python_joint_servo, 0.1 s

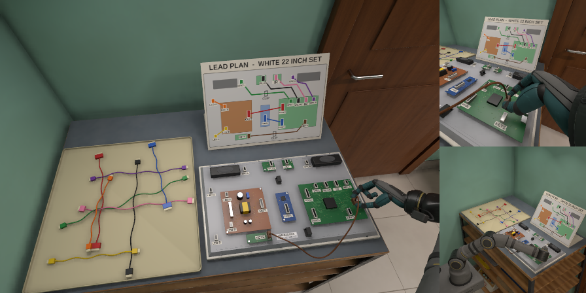R joints 39 44 -15 62 66 85 -52, 513 -242 936, 2 65 -76, 100 4 6, 6, tips 13 26 104, 13 52 105, 6 38 53. Torso joints 425. Base. Camera 258 172 1601, 58 -7 -81, -12 -99 0
arm.servo_j([0.683, 0.766, -0.260, 1.088, 1.152, 1.482, -0.912])
arm.gripper.move(0.006)
arm.move_thumb(0.013, 0.026, 0.104)
arm.move_index(0.013, 0.052, 0.105)
arm.move_middle(0.006, 0.038, 0.053)
torso.move(0.425)
base.move(0.000, 0.000, 0.000)

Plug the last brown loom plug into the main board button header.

arm.servo_j([0.712, 0.776, -0.252, 1.133, 1.177, 1.510, -0.862])
arm.gripper.move(0.000)
arm.move_thumb(0.014, 0.036, 0.101)
arm.move_index(0.015, 0.042, 0.102)
